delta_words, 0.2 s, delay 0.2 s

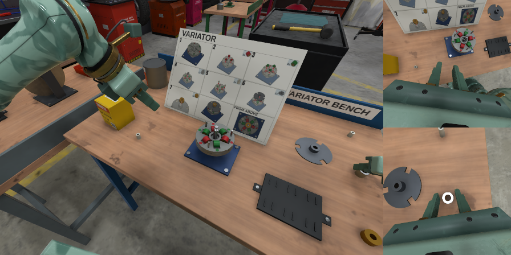R 572 487 284, 17 84 51, 94 1 -33, 38. L -102 252 335, 40 86 31, 60 1 -80, 27. Base. Camera 520, 0 72 70, 100 0 0

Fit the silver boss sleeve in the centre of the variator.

R near 1 close 16 L right 0 B500500500
